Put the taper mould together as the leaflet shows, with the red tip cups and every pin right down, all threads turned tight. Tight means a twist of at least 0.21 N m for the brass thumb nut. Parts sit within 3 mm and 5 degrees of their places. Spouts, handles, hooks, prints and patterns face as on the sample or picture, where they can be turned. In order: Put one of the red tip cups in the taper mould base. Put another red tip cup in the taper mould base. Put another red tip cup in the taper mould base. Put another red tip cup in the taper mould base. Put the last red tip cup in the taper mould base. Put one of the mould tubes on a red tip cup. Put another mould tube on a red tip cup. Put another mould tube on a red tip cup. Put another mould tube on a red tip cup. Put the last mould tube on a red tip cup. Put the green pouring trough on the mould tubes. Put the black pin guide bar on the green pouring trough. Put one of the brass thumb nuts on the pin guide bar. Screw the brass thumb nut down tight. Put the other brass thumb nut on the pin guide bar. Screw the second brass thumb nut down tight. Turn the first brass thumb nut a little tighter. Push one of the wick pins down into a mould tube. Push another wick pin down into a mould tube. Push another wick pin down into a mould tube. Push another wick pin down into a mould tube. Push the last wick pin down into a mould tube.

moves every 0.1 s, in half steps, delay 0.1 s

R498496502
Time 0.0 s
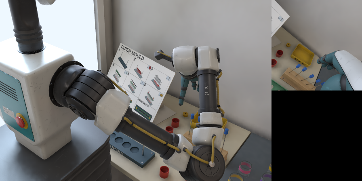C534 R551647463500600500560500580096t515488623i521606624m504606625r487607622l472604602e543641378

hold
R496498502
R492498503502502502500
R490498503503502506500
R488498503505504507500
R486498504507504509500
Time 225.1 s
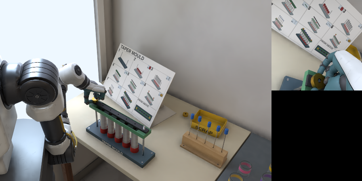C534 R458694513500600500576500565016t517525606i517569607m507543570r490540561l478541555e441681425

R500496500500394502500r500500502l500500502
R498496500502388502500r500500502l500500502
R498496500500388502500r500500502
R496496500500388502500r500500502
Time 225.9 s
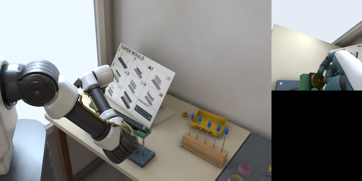C534 R458694514501600499447501585016t517524607i517569607m507543574r490540566l478539559e495659420

R496496502500392502500
R496496502500392504500t500505500i500496500
R496496500500412504500i501495500
R496494500500436502500i500501500
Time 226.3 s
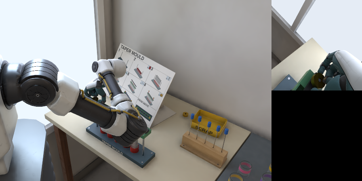C534 R458694514500600500405501530014t517526607i517568608m507543574r490540566l478539559e492657434

R496496498500480500500t500501499i500499499
R498496498500518500500t500503498i500497498m500500498r500500498l500500498
R500498498500560498500t500505497i501494498m500500497r500500497l501500497
R500498498500588498500t500503498i500497499m500500497
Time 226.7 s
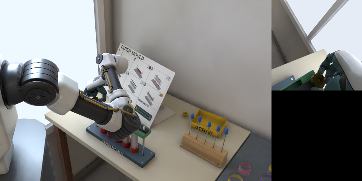C534 R458694514500600500403500523013t517527606i517567607m507543573r490540565l478539558e493657432

R500496498500602500500t501502500i500498500m500500497r500500497l501501498
R498496498500606500500t501503499i500497499m500500497r500500497l500500498
R498496498500606500500t501504499m500500497l500500498
R498498498502608500500t501505498i501495498m500500497r500500497l500500498
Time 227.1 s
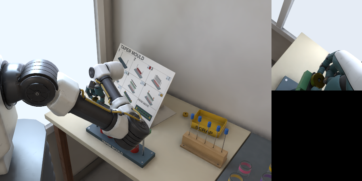C534 R458694514500600499437501577013t517527606i517567607m507543569r490540561l479540555e495659420

R498498500502610498500m500500497l500501498
R498498500502612498500t501506498i501494498m500500497r500501497l500501498
R498496498500612498500m500501498l500501498
R498498498500612498500m500501498
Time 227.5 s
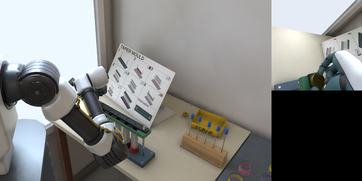C534 R458694514499600500503500600012t517527606i518566607m507543565r491540558l479541553e469676417

R498498498498610498500r499501499l500501499
R498498498498608498500t501505498i501496498m500501499
R496498498498590498500t500502499i500498499r500501500
R496496500498564498500t500499500i500501500m500500501r501499501l500499500
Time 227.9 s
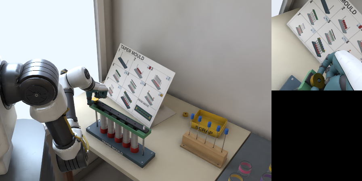C534 R458694513499600501568500574013t517527607i518566607m507545563r490541557l478542551e441681424

R498496500498524498500t500497500i500503500m500499501
R498498500498486498500t500497500i500502500
R498498500498446498500
R500498500498416500500
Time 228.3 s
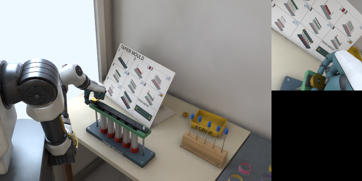C534 R458694513500600500575500566017t517524607i518568607m507544564r491540558l478541551e441681424

R500496500500396500500m500500503r500500502l501500501
R498498500500390500500
R496498500500388500500l500500502
R496498500498390502500
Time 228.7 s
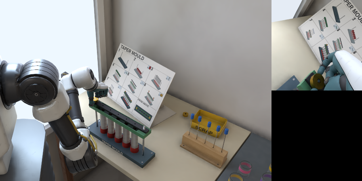C534 R459694514501600500518500598017t517524607i517568607m507544567r491540559l479541552e468676417

R494496501498390502500i500501500m500500502r499500502
R494496501498390502500m500499504r499500503l501499504
R494496501500392502500m500500505r499500504
R496496500500394504500m500500505l500499504
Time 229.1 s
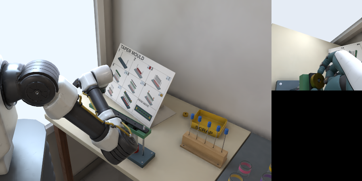C534 R458694514501600499449501586017t517524607i517569607m507543570r490540562l479540556e494659420

R496496500500394504500r500500502
R498496502498392502500t500503500i499498501r500500502l500500502
R496496502500408502500t500508500i500495501r500500502
R494496501500432502500t500503499i500498499r500500501l501500500
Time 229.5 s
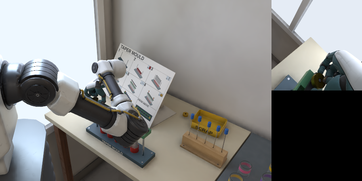C534 R458694514501600500406501533016t517525607i517569608m507543574r490540565l478539559e493657433

R496496498500472502500t501504498i501496498m500500497r500500497l500500498
R498496498498510500500t501505497i501496497l501500497
R500496498498552498500t500505498m500500497r500500497
R500498498500584498500t500506498i500495499m500500497r500500497l501501498
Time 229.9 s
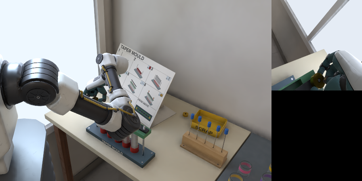C534 R458694514500600499402500520013t517527606i518567607m507544571r490540563l479539557e492657433

R500496498502600498500m500500497l500500498
R498496498502604500500t501506498i501495499m500500497r500500497l500500498
R498496498502606500500i501496499m500500497r500501497l500500498
R498498500500608500500i501495498m500500497l500501498
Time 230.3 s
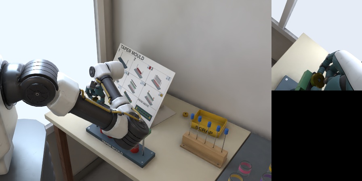C534 R458694514500600499434501575012t517528606i517567607m507544567r490540560l479540554e496658420

R498498500500610500500m500500497r500501498l500501498
R496498500500610500500r500501498l500501498
R496498500500612498500m500501498
R498498500500612498500
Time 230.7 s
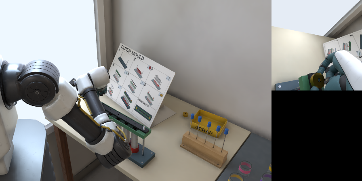C534 R458694514499600500499500600012t517527606i518566607m507544564r490541557l478541552e470676416

R498498500498612498500m500501499r499501499l500501499
R496498500498610498500
R496498500498594498500t500503499i500498499r500501500
R496496500498570498500t500499500i500501500r501499501l500499501
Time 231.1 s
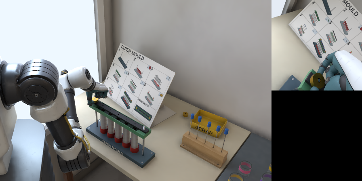C534 R458694513499600501565500576013t517527606i518566607m507545563r490542556l478542551e442681424

R498496500498542498500t500497500i500502500
Ri500502500
R496498500498506500500
hold
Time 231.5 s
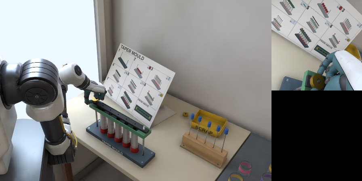C534 R459694513500600500582499557017t517524607i518568607m507545563r491541557l478541552e437681427

hold
hold
R498498500500496500500
R498498500500484500500
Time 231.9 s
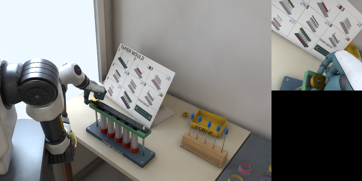C534 R458694513500600500583500556017t517524607i517568607m507545563r491541557l478541552e437681427

R500498498498464500500
R500496498498432500500
R500496500500402500500
R500496500502386500500i500501500m500499505r499500503l501499502
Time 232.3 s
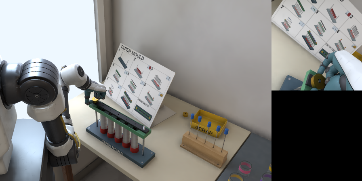C534 R458694514500600499562501578017t517524607i517568607m507545563r491541557l478541552e448681422

R498496500502382502500m500499506r500499504l501498503
R496496500500386502500m500499506r500499504
R496496500500388502500l500500502
R494498501498390502500m500500503r500500502l500500503
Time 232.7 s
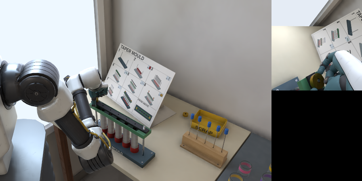C534 R459694514501600500490501600017t517524607i517569607m507544569r491540561l479539555e482670417

R494498501498390502500m500500503r500500502
R494496503500390502500m500500503r500500502l500500503
R496496502500392504500r500500502
R496494502500400504500t500505500i500492501m500500502r500500503l501500502
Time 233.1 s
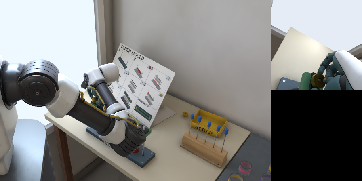C534 R458694514501600499427501568017t517524607i517569607m507543573r491540564l478539558e496656425

R496494500500422504500i501490501
R496494500500452502500i500498500
R498498498500492500500t499501499i500499498
R500498498500530500500t500504498i501497497m500500498r499500498l500500498
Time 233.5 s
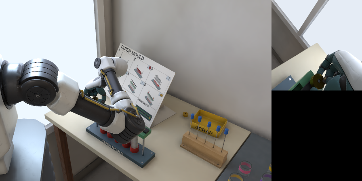C534 R458693514500600500405500530014t518526607i517566609m507543574r491540566l479539560e494657432

R500498498500568498500t500506497i501494497m500500497r500500497
R502498498500590498500m500500497r500500497l501500497
R500496498500602500500t501506498i501493497m500500497r500500497
R498496498502604500500i501493498m500500497r500500497l501500497
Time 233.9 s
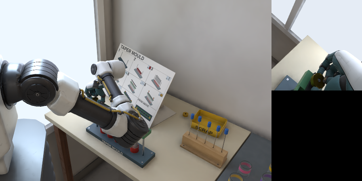C534 R458694514500600499427501568012t517527606i517566607m507543571r490540563l479539557e497657422

R498496498502608500500m500500497r500500497
R498496498502610498500m500500497r500500497l500500498
R498498500500614498500m500500497r500500497l500500498
R498498500500614498500
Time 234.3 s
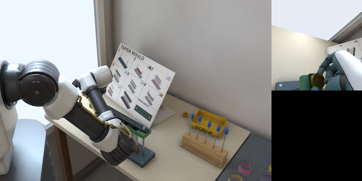C534 R458694514500600500488500599012t517528606i517565608m507544567r491540560l479539554e475674416

R498498498500612498500m500500497r500501498l500501498
R498498498498608498500t501504498i501495498
R496496498498586498500t500501499i500498499m500500501r500500501l500500501
R496496500498558498500t500499500i500501500
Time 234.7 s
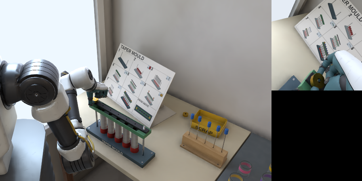C534 R458694513499600500557500582012t517527607i518565608m507544564r491540557l479540552e446681422

R498498500498532498500t500496500i500503500
Ri500503500
hold
Rt500500499m500500501r500500501l500500501
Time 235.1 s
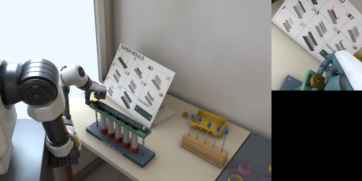C534 R458694513500600500572500569017t517524607i517569608m507544566r491540559l479540553e441681425

Rt500501500m500500504r500500502l500500503
R498486498t499498500i499503499m500500506l500500503
R498470498m500500506r500500502l500500503
R505456491500498498500t499495500i499506499r499500502
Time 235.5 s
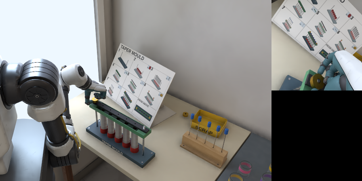C534 R458692513500600499572501570020t516522606i517571607m507543572r491540561l478540557e441681426

R518458480498494496500t500496500l500500502
R527468471495492494500i500503500r500500502
R529482473496492496500r500500502
R520490482r500500502l501500501
